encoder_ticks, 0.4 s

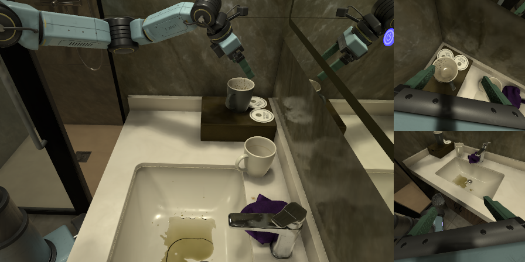R joints 46 41 -38 119 -91 72 -33, 408 -68 285, 10 78 -62, 99 -2 14, 110. L joints 0 70 30 81 -139 86 38, 355 769 270, 27 50 -82, 88 -48 0, 110. Torso joints 355. Camera 820 148 622, -57 53 -62, 68 73 0
2574,2512,1612,3400,1009,2871,1673,110,2042,2839,2385,2974,465,3030,2478,110,355

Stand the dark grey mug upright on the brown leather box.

2574,2513,1612,3400,1010,2871,1673,110,2092,2872,2314,2978,490,3041,2511,110,355
